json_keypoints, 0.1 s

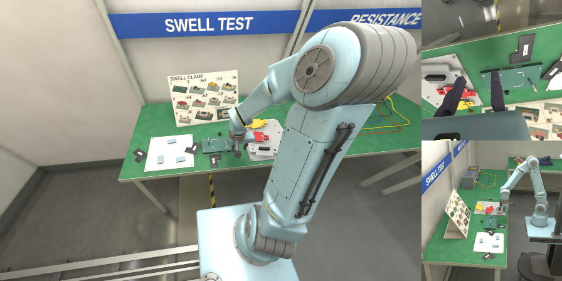R 394 14 109, -1 0 -100, -1 100 0, 48. Base. Head -8 50. Camera 16 174 636, 64 -9 -76, -13 -99 0
{"arm": {"points": [395.4, 14.0, 229.2, 394.7, -20.2, 109.3, 393.7, 47.7, 109.1]}, "base": [0.0, 0.0, 0.000], "head": [-0.134, 0.868]}

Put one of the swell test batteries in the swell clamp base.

{"arm": {"points": [395.1, 67.3, 208.7, 393.5, 33.2, 88.7, 394.2, 101.2, 88.6]}, "base": [0.0, 0.1, 0.000]}
